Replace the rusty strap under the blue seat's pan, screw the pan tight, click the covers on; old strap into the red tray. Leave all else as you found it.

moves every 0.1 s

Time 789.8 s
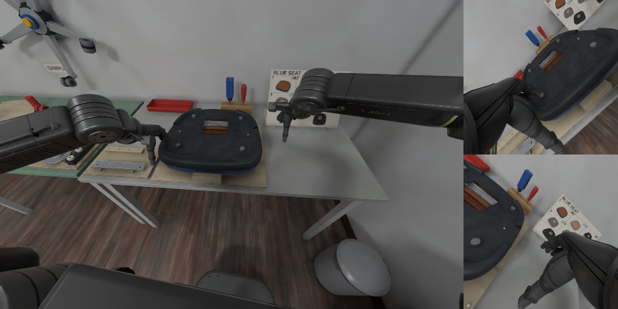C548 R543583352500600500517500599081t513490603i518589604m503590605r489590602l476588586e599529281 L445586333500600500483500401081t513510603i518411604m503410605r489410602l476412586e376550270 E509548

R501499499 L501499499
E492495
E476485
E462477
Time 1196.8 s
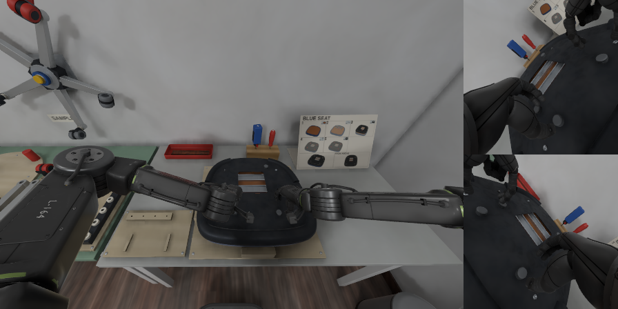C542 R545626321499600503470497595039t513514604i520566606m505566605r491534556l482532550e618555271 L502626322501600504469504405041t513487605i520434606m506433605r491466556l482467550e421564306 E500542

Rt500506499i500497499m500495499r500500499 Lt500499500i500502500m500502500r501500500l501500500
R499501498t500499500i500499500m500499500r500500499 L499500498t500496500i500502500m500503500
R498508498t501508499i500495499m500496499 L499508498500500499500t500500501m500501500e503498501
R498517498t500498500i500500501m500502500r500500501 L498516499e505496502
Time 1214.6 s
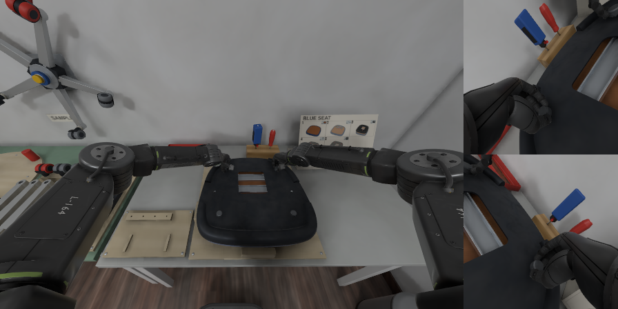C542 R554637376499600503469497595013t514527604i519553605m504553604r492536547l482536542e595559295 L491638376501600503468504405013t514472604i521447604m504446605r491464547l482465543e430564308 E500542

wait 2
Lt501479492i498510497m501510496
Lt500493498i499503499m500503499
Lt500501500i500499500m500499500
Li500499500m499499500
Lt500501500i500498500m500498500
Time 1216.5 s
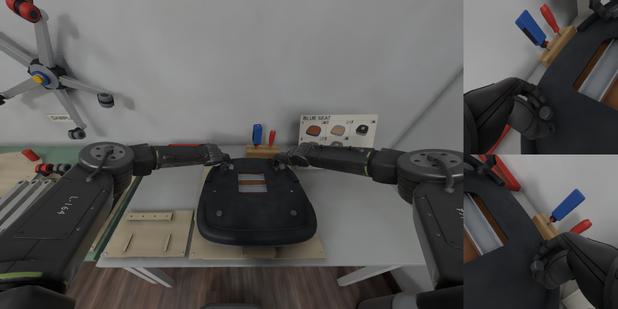C542 R554637376499600503469497595013t509528603i521552605m504554605r492536547l482536542e595559295 L491638376501600504468504405037t513486604i520436605m505436605r491466554l482466549e430564308 E500542

L499491498r500500502
L499485499l500501501
Rt507527487 L500479499
L500475498
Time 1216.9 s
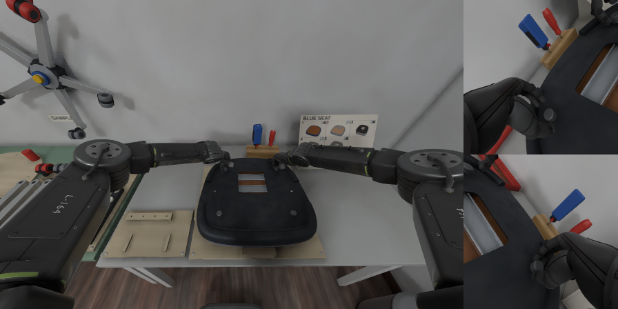C542 R554637376499600503469497595013t510527604i521552605m506554605r492536547l482536542e595559295 L491634376501600504468504405037t513486604i520436605m505436605r491466556l482467550e429561308 E500542

L500475498e499484501
L499477498
Rt507528487 L499485499
L499492499
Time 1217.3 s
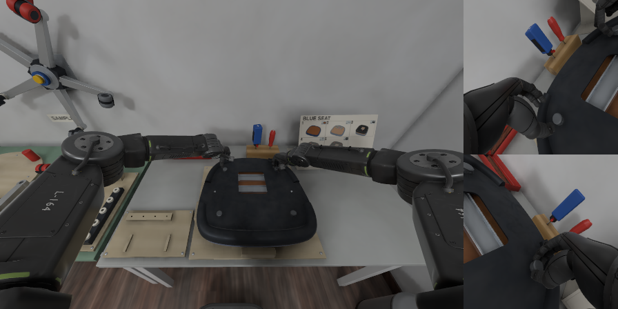C542 R554638376499600503469497595013t512527604i521552605m506554605r492536547l482536542e595559295 L491626376501600504468504405037t513486604i520436605m505436605r491466556l482468550e428556308 E500542

hold
hold
hold
Rt503523490i497488496m498488495
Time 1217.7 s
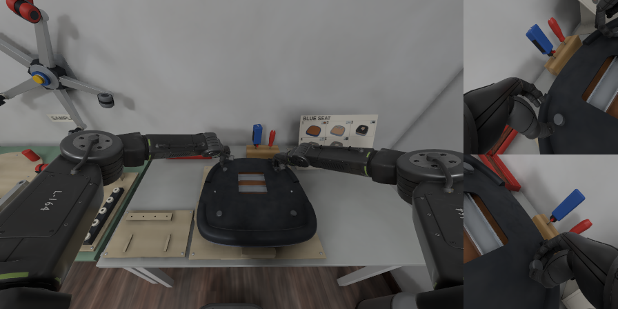C542 R554638376499600503469497595013t515527604i521553605m506553605r492536547l482536542e595559295 L492626376501600504468504405037t513486604i520436605m505436605r491466556l482468550e428556308 E500542

Rt502519493i497490497m498491496
R498495499t501516494i497491497m499492497
R497488499t501514495i498492497m500494497
R492485501t500513496i498492498m501495498
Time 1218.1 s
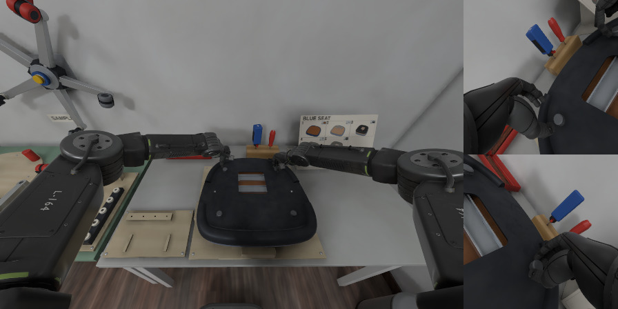C542 R554636376499600503469497595014t516527604i520554605m505553604r492536547l482536542e595558295 L491626376501600504468504405037t513486604i520436605m505436605r491466556l482468550e428556308 E500542

R484488505t500512496i499493498
R476493509t499511497m500496499
R472498511t499511497i499494498
R473502510
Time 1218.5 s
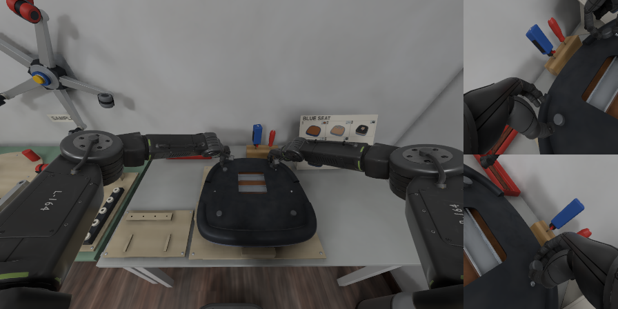C542 R547633379499600503469497595015t515526604i520554605m505553605r492536547l482536542e591558298 L492626376501600504468504405037t513486604i520436605m505436605r491466556l482468550e428556308 E500542

R479506507
R486509504t500510497e483508509
R493511501e488508506
R497510500e491506504
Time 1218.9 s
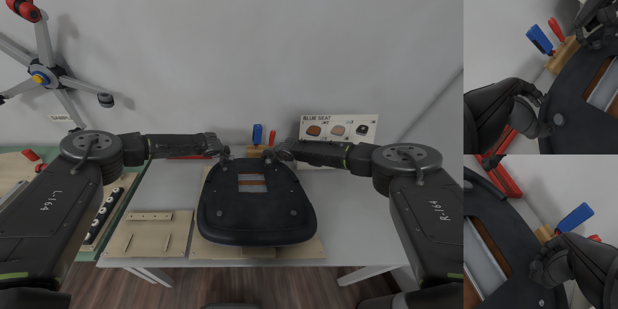C542 R542636381499600503469497595015t514526604i520554605m505553605r492536547l482536542e586560301 L492625376501600504468504405037t513486604i520436605m505436605r491466556l482468550e428556308 E500542

hold
hold
R500500498
hold
hold
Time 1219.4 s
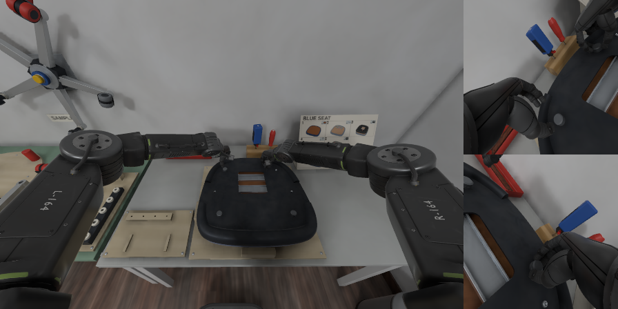C542 R542638382499600503469497595015t514526604i520554605m505553605r492536547l482536542e585560301 L492626376501600504468504405037t513486604i520436605m505436605r491466556l482468550e428556308 E500542

hold
Rt499507498i499496499m500497499
Rt500502500i500499500m500499500
Rt500499500i500501500m500501500
Ri500501500m500501500
